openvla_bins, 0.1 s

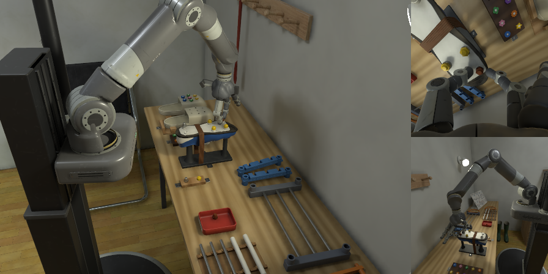R 71 -86 1511, -2 84 54, 39 -49 78, 27, tips 0 -26 176, 30 124 157, 0 24 178, -30 124 158. Base. Camera 937, 2 -84 -54

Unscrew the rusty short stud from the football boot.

128 128 128 127 162 150 46 128 128 128 128 128 128 128 128 128 128 128 128 128 128 128
